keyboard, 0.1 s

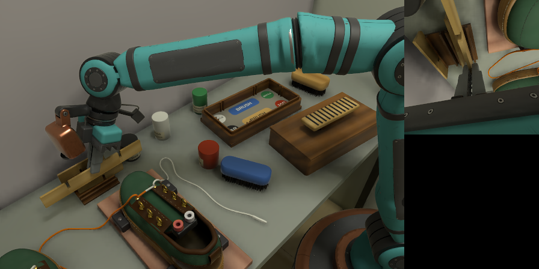R -274 546 508, -30 91 -28, 68 0 -74, 4. Camera 629, -3 67 74, 100 4 0

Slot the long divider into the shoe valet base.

> d22 r5 w16 e1 x4
